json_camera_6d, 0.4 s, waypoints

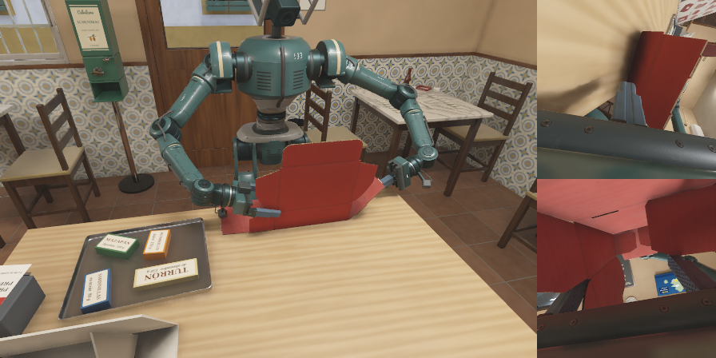R 9 67 899, 94 14 32, -20 -53 82, 110. L 370 30 1018, -86 51 -5, -38 -70 -61, 0. Base. Camera 1474, 1 -84 -54
{"right": {"position": [0.009, 0.067, 0.899], "rotation": [-0.285, 0.834, 0.473, -0.201, -0.535, 0.821], "gripper": 0.110}, "left": {"position": [0.370, 0.030, 1.018], "rotation": [0.345, 0.501, -0.793, -0.375, -0.701, -0.606], "gripper": 0.000}, "base": [0.000, 0.000, 0.000]}

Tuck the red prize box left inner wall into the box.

{"right": {"position": [0.009, 0.073, 0.903], "rotation": [-0.293, 0.842, 0.453, -0.200, -0.517, 0.832], "gripper": 0.110}, "left": {"position": [0.376, 0.051, 0.984], "rotation": [0.314, 0.506, -0.804, -0.381, -0.708, -0.594], "gripper": 0.000}, "base": [0.000, 0.000, 0.000]}
